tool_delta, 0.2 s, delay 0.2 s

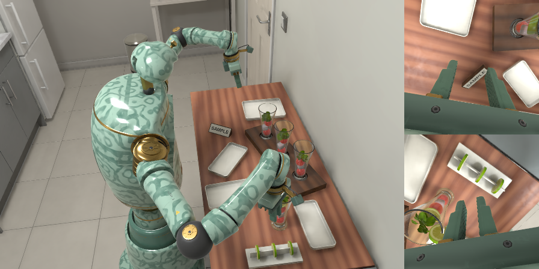R 156 894 676, 7 100 -4, -63 2 -78, 17. L 97 840 1375, 18 98 2, 9 0 -100, 43. Base. Camera 1083, -5 64 77, 100 8 0

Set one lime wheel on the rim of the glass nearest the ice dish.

R507509519498497536500 L500500500500500500500 B500500500
